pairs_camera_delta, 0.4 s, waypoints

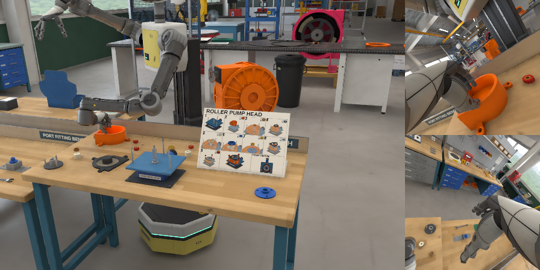R -735 -483 1805, 2 93 36, -84 21 -50, 104, tips 9 -10 133, 25 112 135, 7 113 135, -11 113 131. L -541 -35 2074, 11 65 76, -14 76 -63, 32, tips 15 -27 134, 25 -75 135, 6 -75 135, -11 -75 131. Base. Camera 1638, -2 -93 -35

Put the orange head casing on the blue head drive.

R: position x=+0 y=+0 z=+0 | L: position x=+0 y=+63 z=+19 rotation rx=+0.2 ry=-0.5 rz=-0.3 thumb thumb_x=+0 thumb_y=+0 thumb_z=+0 ring ring_x=+0 ring_y=+0 ring_z=+0 | base forward=+0 left=+0 turn_left=+0.0
